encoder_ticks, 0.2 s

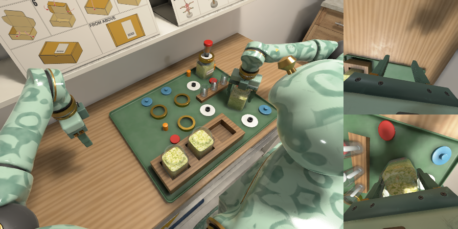R joints 105 67 -94 123 -123 108 -95, 422 -292 64, 0 1 -100, -89 -45 -1, 84. L joints 132 47 -114 84 -106 112 -94, 551 319 180, 0 1 -100, 100 -1 0, 60. Torso joints 264. Base. Camera 135 260 662, 51 -34 -79, -59 -80 -4
3248,2809,984,3449,653,3280,962,84,3544,2577,746,3000,838,3318,980,60,264,0,0,2048

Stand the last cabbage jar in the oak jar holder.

3249,2808,984,3446,653,3281,960,44,3544,2577,746,3000,838,3318,980,60,264,0,0,2048
